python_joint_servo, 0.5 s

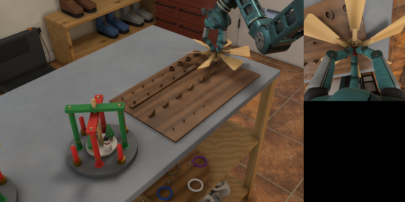R joints 18 36 79 40 -101 116, 572 -90 85, 0 0 -100, -52 -85 0, 7, tips 0 -11 152, 11 7 152, -10 6 152. Torso joints 680. Base. Camera -298 685 690, 70 -38 -60, -51 -86 -5
arm.servo_j([0.318, 0.621, 1.385, 0.691, -1.762, 2.025])
arm.gripper.move(0.007)
arm.move_thumb(0.000, -0.011, 0.152)
arm.move_index(0.011, 0.007, 0.152)
arm.move_middle(-0.010, 0.006, 0.152)
torso.move(0.680)
base.move(0.000, 0.000, 0.000)

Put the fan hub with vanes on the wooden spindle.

arm.servo_j([0.132, 0.523, 1.742, 0.649, -1.851, 2.336])
arm.gripper.move(0.019)
arm.move_thumb(0.000, 0.012, 0.137)
arm.move_index(-0.018, -0.010, 0.128)
arm.move_middle(0.019, -0.011, 0.128)
